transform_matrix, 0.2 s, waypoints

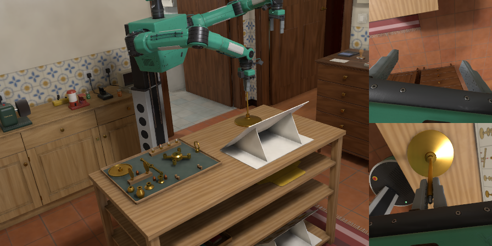R 567 92 208, 0 0 -100, 86 -52 0, 9. L 622 420 484, 0 0 -100, -77 64 0, 110. Base. Camera 1444 -1738 902, -54 74 -40, 83 55 -10
right matrix: 0.516 0.857 -0.001 0.567 0.857 -0.516 0.002 0.092 0.001 -0.002 -1.000 0.208; gripper: 0.009
left matrix: -0.642 -0.767 -0.004 0.622 -0.767 0.642 0.002 0.420 0.001 0.004 -1.000 0.484; gripper: 0.110
base: 0.000 0.000 0.000

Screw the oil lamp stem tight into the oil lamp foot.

right matrix: 0.859 0.512 -0.001 0.569 0.512 -0.859 0.001 0.093 0.000 -0.002 -1.000 0.207; gripper: 0.000
left matrix: -0.642 -0.767 -0.005 0.623 -0.767 0.642 0.003 0.420 0.001 0.005 -1.000 0.483
